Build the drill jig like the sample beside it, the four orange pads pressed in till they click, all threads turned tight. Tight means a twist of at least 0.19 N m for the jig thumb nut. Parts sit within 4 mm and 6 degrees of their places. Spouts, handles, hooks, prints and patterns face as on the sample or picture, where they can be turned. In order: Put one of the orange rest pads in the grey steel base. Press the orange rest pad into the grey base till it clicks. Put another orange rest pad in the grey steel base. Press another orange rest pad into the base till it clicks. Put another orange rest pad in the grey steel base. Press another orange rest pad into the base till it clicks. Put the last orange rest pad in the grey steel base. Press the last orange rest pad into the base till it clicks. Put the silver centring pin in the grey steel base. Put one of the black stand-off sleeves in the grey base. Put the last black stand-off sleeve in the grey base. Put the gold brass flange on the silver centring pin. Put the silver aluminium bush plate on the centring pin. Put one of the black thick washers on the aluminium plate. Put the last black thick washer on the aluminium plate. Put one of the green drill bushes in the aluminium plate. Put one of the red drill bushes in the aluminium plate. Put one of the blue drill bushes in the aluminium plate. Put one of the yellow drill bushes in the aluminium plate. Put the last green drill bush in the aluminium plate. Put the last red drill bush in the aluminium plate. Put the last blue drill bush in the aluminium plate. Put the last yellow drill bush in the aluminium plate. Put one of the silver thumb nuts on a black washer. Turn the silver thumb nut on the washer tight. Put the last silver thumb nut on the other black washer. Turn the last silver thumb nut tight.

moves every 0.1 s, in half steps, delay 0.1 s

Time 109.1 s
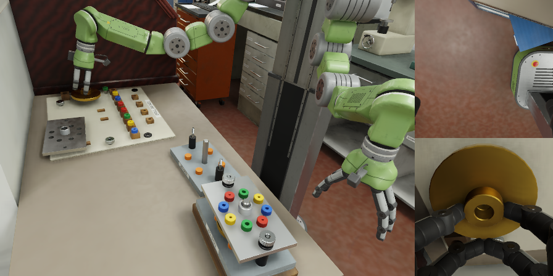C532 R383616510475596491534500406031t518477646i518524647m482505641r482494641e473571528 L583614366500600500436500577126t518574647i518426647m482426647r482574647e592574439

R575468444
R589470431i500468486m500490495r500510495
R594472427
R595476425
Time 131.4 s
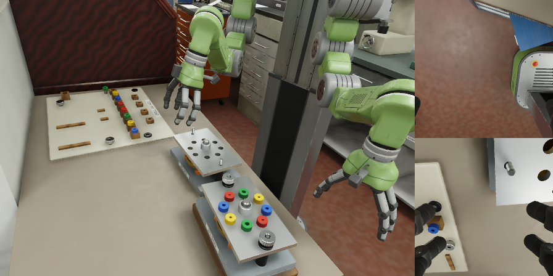C532 R480599442473595487542499409083t519448647i518547646m482547647r482454646e521580509 L584614366500600500436500577126t518574647i518426647m482426647r482574647e592574439

R434516593504500497500t500508499i500487485m500487486r500513486
R434516596505500496500t500509495i500489488m500488487r500511489
R434516596t500509492i500490493m500489491r500509494
R436516597502500497500t500509489i500497498m500497497r500503498
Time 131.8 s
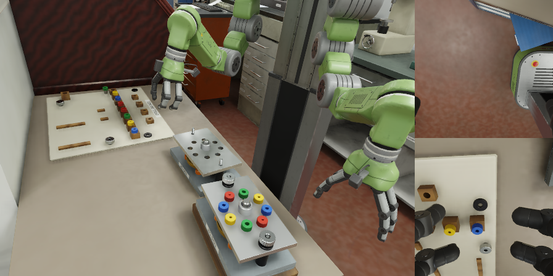C532 R466603461476596488542499409057t519458644i518531632m482531633r482470632e519583520 L584614366500600500436500577126t518574647i518426647m482426647r482574647e592574439

R438518598502500497500t500511488i500496499m500497499r500503499
R440516599505500496500t500510492m500498500
R442516598505500496500t500507498i500496499m500496499r500503499
R444516599t500504503i500486495m500486495r500514495
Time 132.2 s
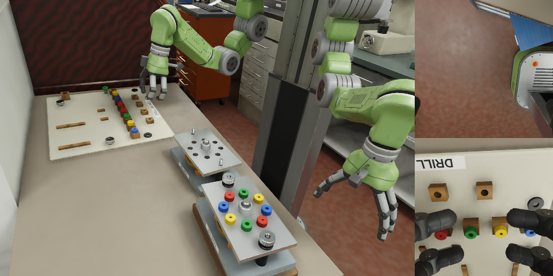C532 R453606481479597490543499410040t519471631i518527630m482527631r482473630e519585527 L584614366500600500436500577126t518574647i518426647m482426647r482574647e592574439

R446518600504500497500t500496501i500500501m500499500r500500501
R445516602504498497500t500500498i500503501m500502501r500497501
R445516602502498497500t500502496r500493502
R447516603502500497500m500504501
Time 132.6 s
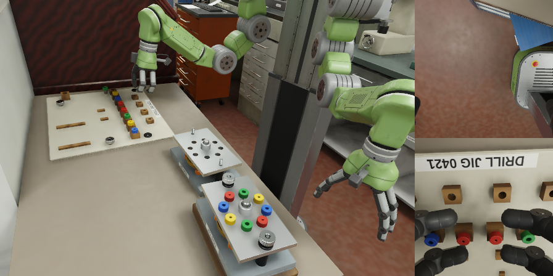C532 R442610501482598491544499410037t519471632i518524630m482524630r482476630e517585531 L584614366500600500436500577126t518574647i518426647m482426647r482574647e592574439

R449516602504500497500t500502499r500499500
R451514603504500497500
R453516604504500497500
R453516604504500497500
